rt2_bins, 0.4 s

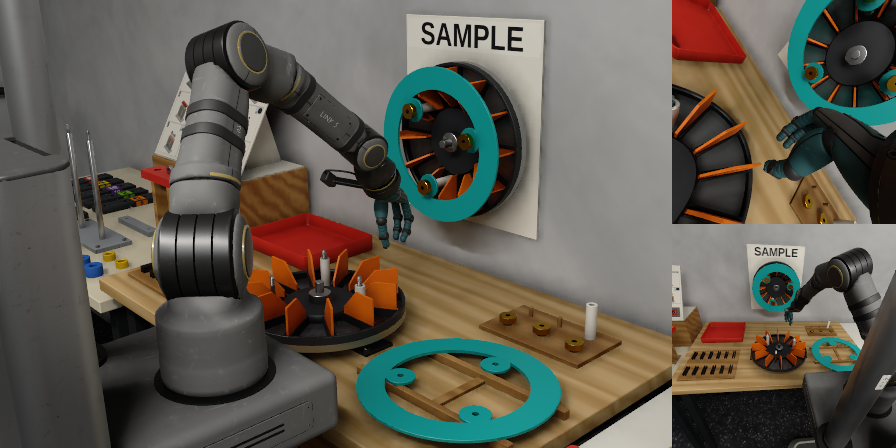R 543 201 945, 0 0 -100, 96 29 0, 30, tips 13 18 105, 18 61 105, 3 60 106. Base. Camera -383 -813 1430, 59 74 -31, 78 -63 -4

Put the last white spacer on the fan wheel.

0 160 62 128 128 129 108 158 128 128 128 128 128 128 128 128 128 128 128 128
